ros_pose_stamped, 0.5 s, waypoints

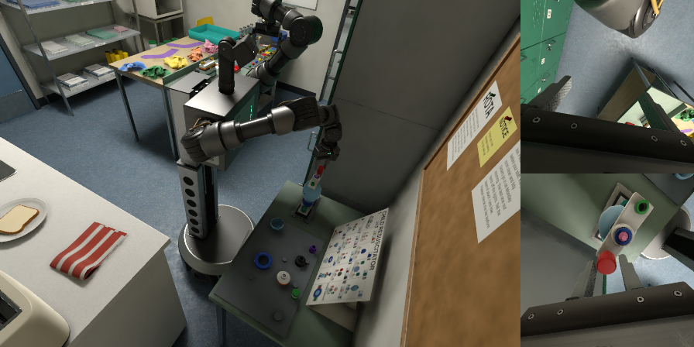R 502 87 992, 0 0 -100, -80 -61 0, 37. L 75 380 1361, -6 14 -99, -99 -12 4, 110. Base. Camera 484 -893 1807, -19 69 -69, 93 35 9
right_pose: {position: {x: 0.5025, y: 0.0874, z: 0.9922}, orientation: {x: -0.896, y: 0.444, z: -0.001, w: 0.000}}
right_gripper: {position: 0.0373}
left_pose: {position: {x: 0.0746, y: 0.3804, z: 1.3611}, orientation: {x: -0.744, y: 0.664, z: 0.069, w: 0.035}}
left_gripper: {position: 0.1100}
base: {forward: 0.0000, left: 0.0000, turn_left: 0.000}

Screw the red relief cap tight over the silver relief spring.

right_pose: {position: {x: 0.5030, y: 0.0871, z: 0.9912}, orientation: {x: -0.997, y: -0.074, z: 0.000, w: 0.000}}
left_pose: {position: {x: 0.0754, y: 0.3799, z: 1.3611}, orientation: {x: -0.744, y: 0.664, z: 0.070, w: 0.035}}
